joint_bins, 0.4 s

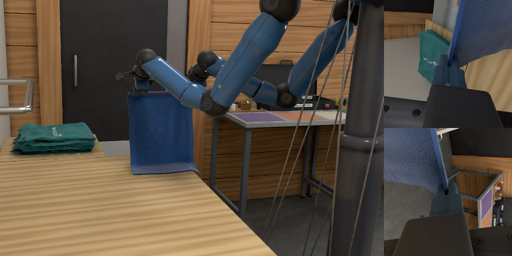R joints -37 25 93 -43 -91 -38, 620 0 1110, 68 -34 -65, 58 -29 76, 3. L joints 7 27 91 26 -74 -121, 723 204 1110, 68 -34 -65, -58 29 -76, 3. Torso joints 786. Base. Camera -631 1292 1384, 67 -70 -23, -72 -70 4

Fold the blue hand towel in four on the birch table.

137 130 111 135 143 133 0 123 136 101 127 143 124 0 128 128 128 128
